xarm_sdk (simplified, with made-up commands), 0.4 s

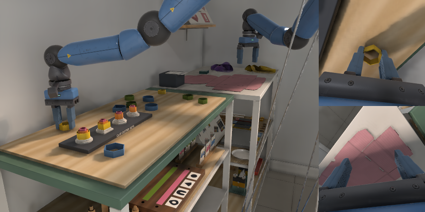R 591 -276 152, 0 0 -100, 0 100 0, 94. L 420 683 27, 0 0 -100, 54 84 0, 34. Base. Camera -490 789 335, 86 -43 -28, -45 -89 -2
right.set_servo_cartesian([591.1, -276.2, 152.2, -180.0, 0.0, 180.0])
right.set_gripper_position(850)
left.set_servo_cartesian([419.8, 683.2, 27.1, -179.9, 0.0, 147.1])
left.set_gripper_position(311)
base.move(0.0, 0.0, 0.0)

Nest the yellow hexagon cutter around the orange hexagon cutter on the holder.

right.set_servo_cartesian([591.0, -276.5, 152.2, -180.0, 0.0, 180.0])
left.set_servo_cartesian([410.1, 656.0, 74.4, -179.9, 0.0, 148.7])
left.set_gripper_position(266)
